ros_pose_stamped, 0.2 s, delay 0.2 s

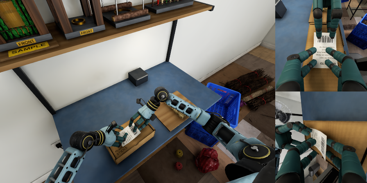R 476 -71 111, -2 73 -68, 4 -68 -73, 23, tips 18 -20 131, 19 19 131, -19 20 131, -19 -20 131. L 486 7 107, 4 -71 -71, -100 -2 -3, 22, tips 19 19 131, 19 -19 131, -19 -19 131, -19 18 131. Base. Camera 202 112 743, 55 -40 -74, -58 -81 0
right_pose: {position: {x: 0.4760, y: -0.0705, z: 0.1108}, orientation: {x: -0.917, y: -0.023, z: 0.000, w: 0.399}}
right_gripper: {position: 0.0227}
right_thumb: {thumb_x: 0.0185, thumb_y: -0.0197, thumb_z: 0.1310}
right_index: {index_x: 0.0186, index_y: 0.0192, index_z: 0.1309}
right_middle: {middle_x: -0.0186, middle_y: 0.0205, middle_z: 0.1308}
right_ring: {ring_x: -0.0186, ring_y: -0.0195, ring_z: 0.1313}
left_pose: {position: {x: 0.4861, y: 0.0069, z: 0.1067}, orientation: {x: 0.657, y: -0.649, z: 0.284, w: 0.256}}
left_gripper: {position: 0.0217}
left_thumb: {thumb_x: 0.0185, thumb_y: 0.0188, thumb_z: 0.1313}
left_index: {index_x: 0.0186, index_y: -0.0191, index_z: 0.1313}
left_middle: {middle_x: -0.0186, middle_y: -0.0193, middle_z: 0.1309}
left_ring: {ring_x: -0.0186, ring_y: 0.0184, ring_z: 0.1312}
base: {forward: 0.0000, left: 0.0000, turn_left: 0.000}

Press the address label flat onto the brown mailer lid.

right_pose: {position: {x: 0.4780, y: -0.0819, z: 0.1109}, orientation: {x: -0.917, y: -0.018, z: 0.001, w: 0.398}}
right_gripper: {position: 0.0226}
right_thumb: {thumb_x: 0.0185, thumb_y: -0.0198, thumb_z: 0.1306}
right_index: {index_x: 0.0186, index_y: 0.0196, index_z: 0.1310}
right_middle: {middle_x: -0.0186, middle_y: 0.0201, middle_z: 0.1308}
right_ring: {ring_x: -0.0186, ring_y: -0.0196, ring_z: 0.1313}
left_pose: {position: {x: 0.4866, y: 0.0066, z: 0.1031}, orientation: {x: 0.657, y: -0.650, z: 0.285, w: 0.255}}
left_gripper: {position: 0.0221}
left_thumb: {thumb_x: 0.0185, thumb_y: 0.0190, thumb_z: 0.1313}
left_index: {index_x: 0.0186, index_y: -0.0194, index_z: 0.1307}
left_middle: {middle_x: -0.0186, middle_y: -0.0199, middle_z: 0.1311}
left_ring: {ring_x: -0.0186, ring_y: 0.0214, ring_z: 0.1322}
base: {forward: -0.0001, left: 0.0000, turn_left: 0.000}
